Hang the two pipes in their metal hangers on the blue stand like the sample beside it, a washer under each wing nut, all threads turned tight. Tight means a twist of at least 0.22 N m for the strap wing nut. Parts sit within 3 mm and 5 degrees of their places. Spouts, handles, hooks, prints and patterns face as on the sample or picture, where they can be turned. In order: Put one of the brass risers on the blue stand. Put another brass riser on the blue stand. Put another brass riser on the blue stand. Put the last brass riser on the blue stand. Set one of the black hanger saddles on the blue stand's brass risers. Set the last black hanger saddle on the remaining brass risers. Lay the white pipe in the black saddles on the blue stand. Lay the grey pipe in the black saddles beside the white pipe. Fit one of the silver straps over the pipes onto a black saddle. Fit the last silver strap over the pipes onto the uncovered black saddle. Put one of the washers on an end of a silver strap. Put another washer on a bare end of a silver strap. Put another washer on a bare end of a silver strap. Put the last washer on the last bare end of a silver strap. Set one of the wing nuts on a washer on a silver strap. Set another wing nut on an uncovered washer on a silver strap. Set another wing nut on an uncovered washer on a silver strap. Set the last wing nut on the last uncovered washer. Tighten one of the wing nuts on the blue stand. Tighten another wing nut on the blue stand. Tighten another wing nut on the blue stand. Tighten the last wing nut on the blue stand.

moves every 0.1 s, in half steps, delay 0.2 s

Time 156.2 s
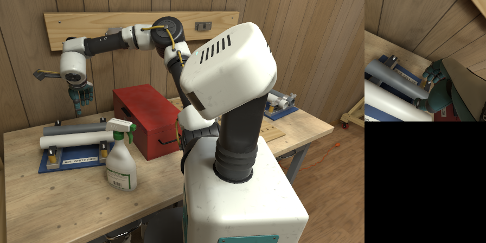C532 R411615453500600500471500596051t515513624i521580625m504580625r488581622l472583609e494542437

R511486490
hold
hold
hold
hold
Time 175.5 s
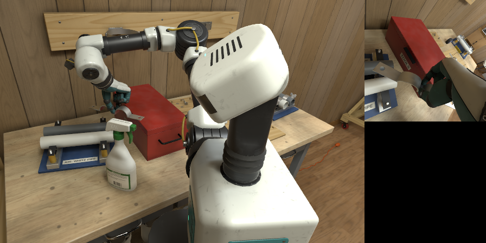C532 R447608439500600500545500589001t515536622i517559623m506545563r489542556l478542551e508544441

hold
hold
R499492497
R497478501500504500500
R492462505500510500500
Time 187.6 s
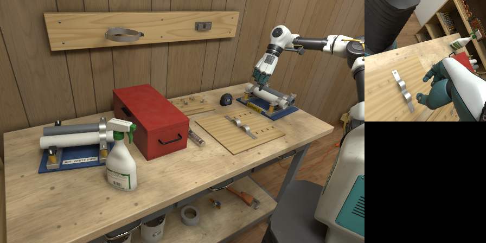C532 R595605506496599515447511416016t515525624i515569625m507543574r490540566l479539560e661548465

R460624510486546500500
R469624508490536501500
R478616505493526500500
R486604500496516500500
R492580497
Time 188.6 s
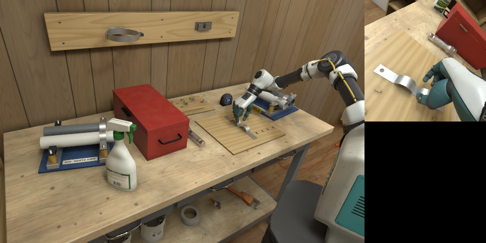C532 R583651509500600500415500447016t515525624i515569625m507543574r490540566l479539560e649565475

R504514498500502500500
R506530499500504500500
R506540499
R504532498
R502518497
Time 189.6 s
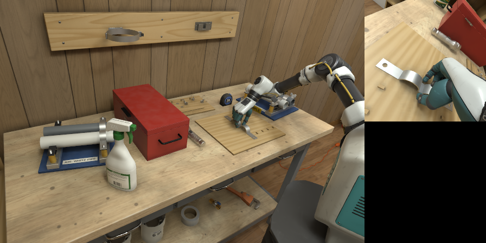C532 R584658509500600500414500448016t515525624i515569625m507543574r490540566l479539560e648568476

Rt501510498i501493498m500500499r500501499l500500499
Rt501513496i501491497m500500497r500500497l500500498
Rt501512497i501492498r500500497l500500497
Rt501508498m500500497r500500497
Rt500508498i501494498m500500497r500500497l501500497
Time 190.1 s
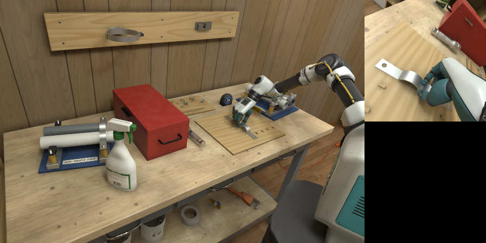C532 R584658510500600500414500448001t516535624i516558624m507543572r490540564l479539558e648568476

R502502497i501493498m500500497l501501498
Rt500510497i501492497m500500497r500501498l500501498
R502496497t501511497i502491497m500500497r500501498l500501498
R502484497t501512496i502490496r500501498
R499460497t501513496i502489496m500501498r500501498l500501498
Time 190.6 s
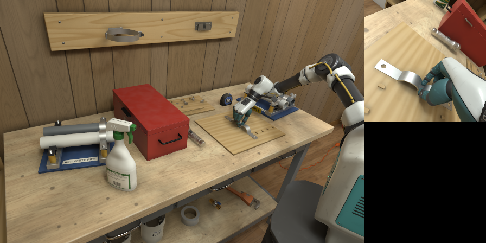C532 R584658509500600500414500448000t515535624i516558625m507544567r490540560l479540555e648568476

R499426497500504500500t501514495i502487495m500501498r500501498l500501498
R500394496500512500500
R506366494500524500500m500501498r499501498l500501499
R508352495500538500500
R509346497500554500500
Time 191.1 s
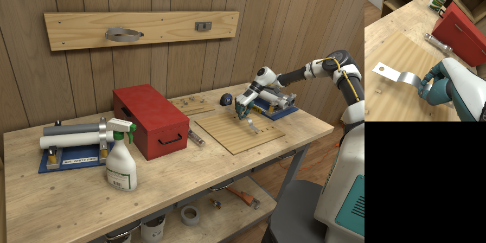C532 R584644510500600500412500452000t515536624i517558625m507545564r490542557l478541552e653564474

R511356498500566500500
R511368498500572500500
R511386498498574499500
R509402497498572499500
R508422498498564499500
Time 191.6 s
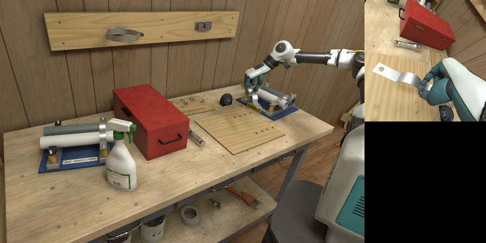C532 R587610510500600501400500499001t515536624i517558625m507545563r490542556l478542552e672558466

R507444497500548500500
R504466498500530500500
R502484497500514500500
R499492497
hold
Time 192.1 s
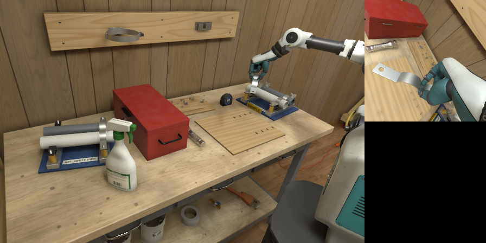C532 R588597510500600500408500540001t515536624i517558625m507545563r490542556l478542552e678553461

hold
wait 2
B503502504
B509505513
B517510523
B524515534
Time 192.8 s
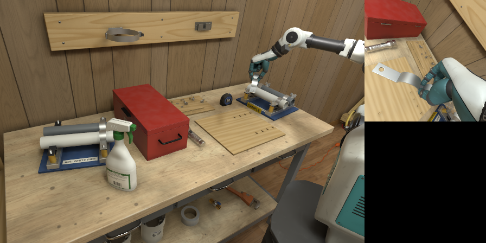C532 R588596509500600500408500540001t515536624i517558625m507545563r490542556l478542552e677552461

B529519542
B535522551
B540526557
B543529563
B546531567
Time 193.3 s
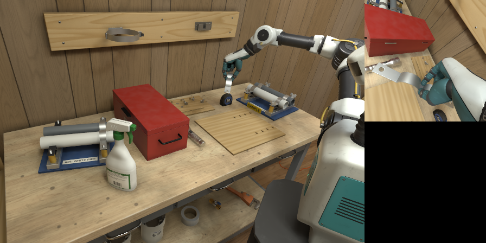C532 R552596504500600500404500528001t515536624i517558625m507545563r490542556l478542552e647552468

B548532570
B549533573
B548533572
B547532570
B546530567
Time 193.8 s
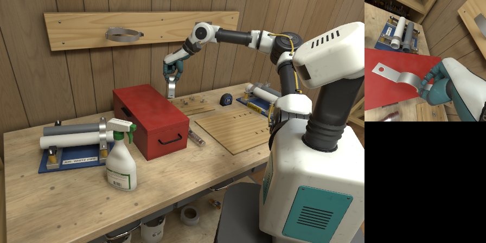C532 R488596482500600500400500503001t515536624i517558625m507545563r490542556l478542552e589552470

B543528562
B539525556
B534522549
B528518542
B522514532
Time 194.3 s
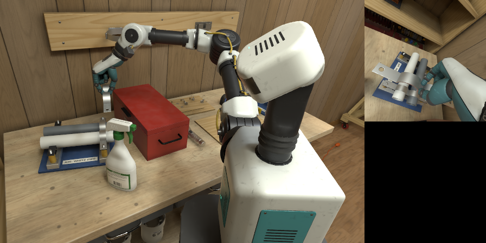C532 R433597447500600500402500480001t515536624i517558625m507545563r490542556l478542552e535552459

B515510522
B508505512
hold
hold
hold
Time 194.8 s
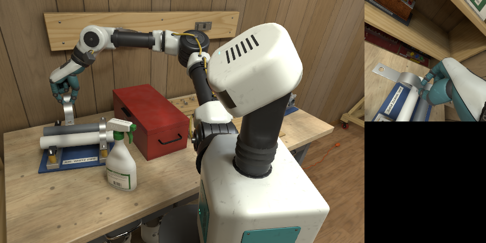C532 R412596426500600500405500469001t515536624i517558625m507545563r490542556l478542552e512553450

hold
hold
hold
hold
hold
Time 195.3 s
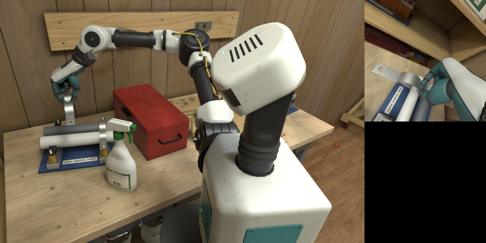C532 R413596427500600500405500469001t515536624i517558625m507545563r490542556l478542552e512552450

hold
R490500505
R474508514
R452524526500502500500
R437540535
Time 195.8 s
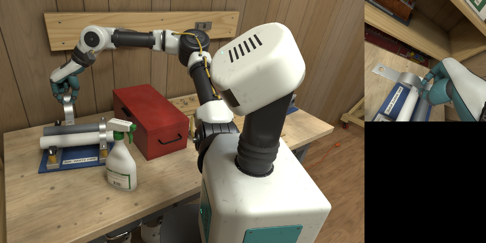C532 R412597427500600500405500469001t515536624i517558625m507545563r490542556l478542552e512552450

R425560542
R423572546502502501500
R426586545
R434592540501504503500
R452594531
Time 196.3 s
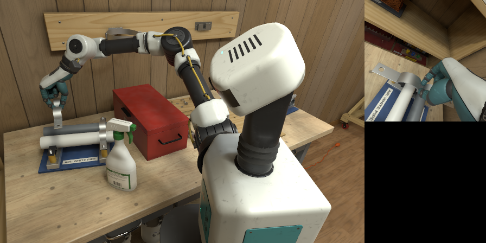C532 R397608436501600500405501470001t515536624i517558625m507545563r490542556l478542552e497551444

R468586520
R485568509
R495546504
R503522499
R504506498
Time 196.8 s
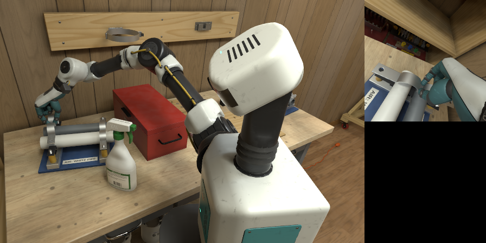C532 R385630444500600500404500472001t515536624i517558625m507545563r490542556l478542552e483559440

hold
hold
hold
R504498498498502499500
R504500498498504499500
R503504499497506498500
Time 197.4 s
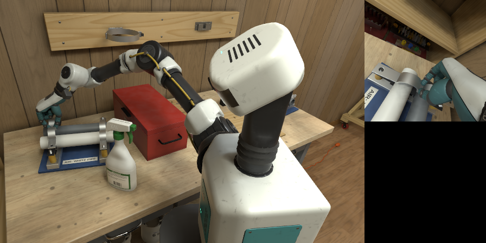C532 R385634444500600500404500472001t515536624i517558625m507545563r490542556l478542552e482561440

R503504499497508498500
R503506499496508500500
R504506498496506500500
R504506498496506500500
R504506498498506499500
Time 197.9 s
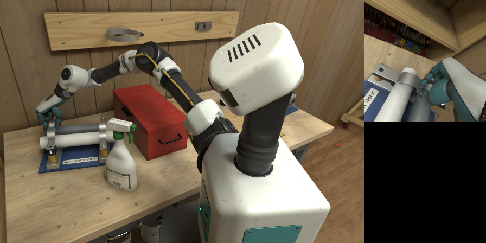C532 R385636444501600497403500477001t515536624i517558625m507545563r490542556l478542552e482561440

R504508498
R504512498
R502518497
R504520498
R504514498
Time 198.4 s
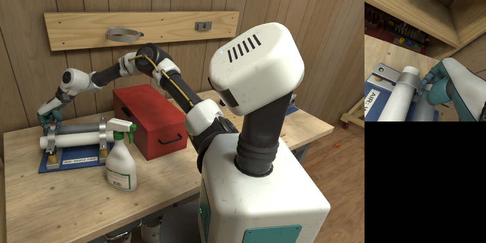C532 R385639444501600495402500480001t515536624i517558625m507545563r490542556l478542552e481563440

hold
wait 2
Rt501512496i501489496m500499500
Rt501503498i500497498m500500502r500499504l501498502
Rt501494500i499506500m499499506r501498508l501497504
Rt500491501i498509501m499499506l500499504
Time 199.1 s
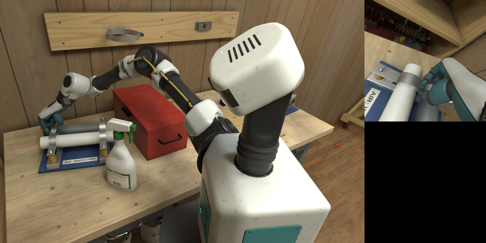C532 R385643444501600495402500480001t515536624i517558625m507545563r490542556l478542552e480564440

Rt500490501i498510501l500499503
Rt500491501m500500502r500500502
Rt500496500i500502500m500500502r500500502l500500502
Rt501500500m500500502
R504486498t500502500i500499500m500500502l501500502
